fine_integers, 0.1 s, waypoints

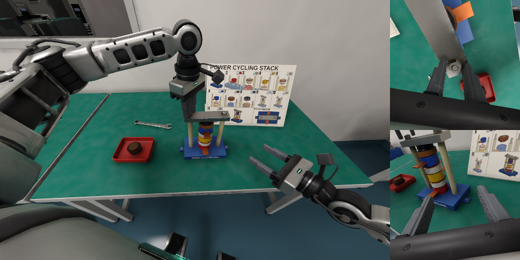R 411 -108 130, 57 81 -17, 82 -57 0, 68. L 449 149 219, 0 0 -100, -96 29 0, 25. Base. Head 17 46. Camera 117 24 493, 66 21 -72, 30 -95 0
41098,-10768,13020,-18019,-9375,-15210,6836,44945,14888,21850,-18686,25230,15,2515,0,0,0,3052,8011

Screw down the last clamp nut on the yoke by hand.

41099,-10866,12996,-17989,-9337,-15272,6836,44944,14875,21856,-19204,24821,5,2515,0,0,1,3026,7982
